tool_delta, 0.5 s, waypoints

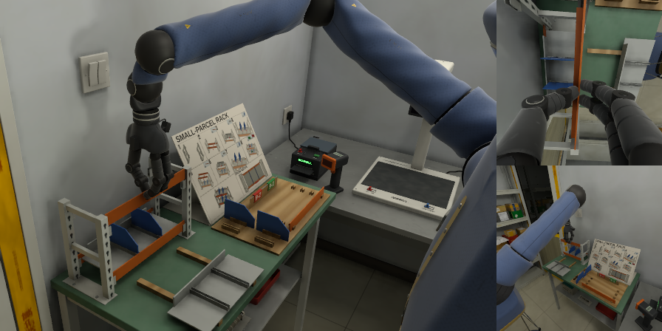R -213 543 952, 0 100 0, 87 1 -50, 0, tips 0 -11 176, 15 8 177, -15 8 177. Base. Camera 769, 3 44 90, 100 -6 0

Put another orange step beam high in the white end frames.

R500499509500500500500t500521489i500484492m500485493 B500500500
